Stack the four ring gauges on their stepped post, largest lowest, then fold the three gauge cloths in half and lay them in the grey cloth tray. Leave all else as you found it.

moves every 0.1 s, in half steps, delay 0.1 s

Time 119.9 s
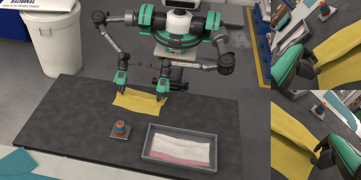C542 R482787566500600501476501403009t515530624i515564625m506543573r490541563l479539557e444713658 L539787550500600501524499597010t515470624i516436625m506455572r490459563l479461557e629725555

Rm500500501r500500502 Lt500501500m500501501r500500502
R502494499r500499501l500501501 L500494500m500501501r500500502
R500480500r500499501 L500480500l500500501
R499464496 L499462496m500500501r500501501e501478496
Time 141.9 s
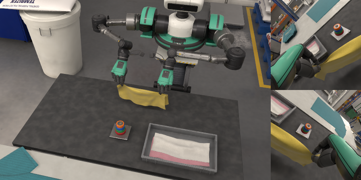C542 R483752543500600498467498405000t515538624i517552625m507544566r490542559l479541553e446710639 L539752524500600499532501595000t515463624i517449625m507456566r490458559l478459554e633706542

R551498402487498504500 L553500410487496504500
R552498401487496504500 L554500407487496504500e549500511
R552500401485496504500 L552500408487496504500e543500510
R552500401485496504500 L552498408485496504500e541502511
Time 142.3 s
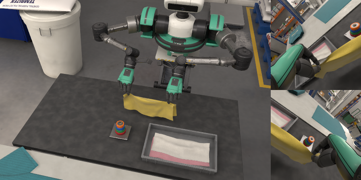C542 R493752523497600490470490405000t515538624i517552625m507544566r490542559l479541553e449714619 L549752505498600491530509595000t515463624i517449625m507456566r490458559l478459554e644707544

R552500399485496504500e544510414 L552500408485498506500
R554496399485496504500e549506419 L554498407485498506500
R554498399485498504500e555508424 L554498407487496504500
R552498399484498503500e562510426 L552498408487496504500
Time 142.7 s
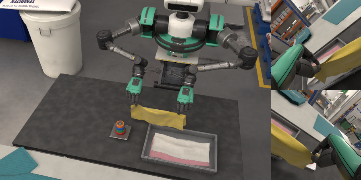C542 R504752502495598481473480406000t515538624i517552625m507544566r490542559l479541553e459716600 L560752485495598481528520594000t515463624i517449625m507456566r490458559l478459554e651708546

R550500400484496503500e565510431 L552500408485496504500
R552498399485496504500e571506436 L552500408485496504500
R552498399483496505500e578504438 L552500408485496504500
R552496399483496505500e583502442 L552498408485496504500
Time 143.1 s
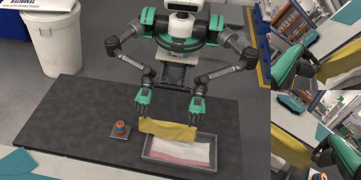C542 R514752480493596472476471407000t515538624i517552625m507544566r490542559l479541553e473718585 L571752465493596471524529592000t515463624i517449625m507456566r490458559l478459554e654710547

R552498401485496504500e593500446 L552500408485496504500
R550504406485498504500e599502452 L549504411487498504500
R538530431486498502500e580512468 L537530435488498503500
R527556463t501505499 L526558467
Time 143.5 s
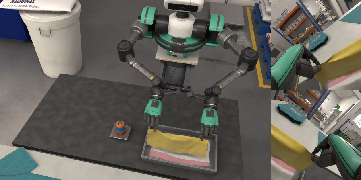C542 R525752459491592463479462410000t515538624i517552625m507544566r490542559l479541553e492718574 L582752446491592462522539590000t515463624i517449625m507456566r490458559l478459554e652711547

R515566500498500501500 L514566504498498501500
R508558529502500499500 L509558531502498501500
R505552546506500498500 L509552545506500500500
R509546552508500498500 L510548549508500498500
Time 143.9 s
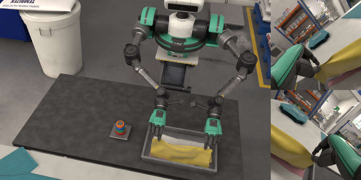C542 R529763456491592461479460411000t515538624i517552625m507544566r490542559l479541553e498723573 L586763443491591460520541589000t515463624i517449625m507456566r490458559l478459554e653717548

R511546551508500498500 L511548551508500498500
R511546551508500498500 L513550550510500497500
R511546551510500497500e475514516 L513548550510500497500e525506514
R511544551510500497500 L510546549510500497500
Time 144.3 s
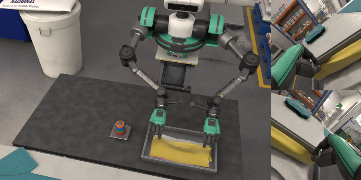C542 R531775468492594466479465409000t515538624i517552625m507544566r490542559l479541553e491729577 L589775455492594466521535591000t515463624i517449625m507456566r490458559l478459554e659721551

R510544549510500499500 L511546551510500497500
R510544549510500499500 L510548549510500499500i501503499
R509540545508500498500t501501499i500500499m500500502r500499502l500500502 L511542545508500500500t501499500i500499500m500500502r500501501l500500501
R507534538508500498500t501494500i499508500m500500505l501499504 L509534537506500498500t501505501i499491501m500501505r500500502l501502503
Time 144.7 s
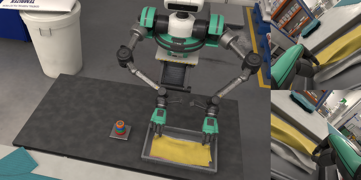C542 R534784478493596472478471407000t515538624i517552625m507544566r490542559l479541553e488732580 L591785465494596472521529593000t515463624i517449625m507456566r490458559l478459554e664723554

R504518522t500490500i498513500m500500506r500498504l500499503 L506518521504500499500t500509501i498486501m500500506r500503504l501502504
R502506508t500490501i498512501m500500502r500498504 L502508508m500500502r500502504
Rm500500502l500500502 Li499493500m500500502r500502503
Rm500500502r500500502 Lt500502500m500500502r500500502l500500502
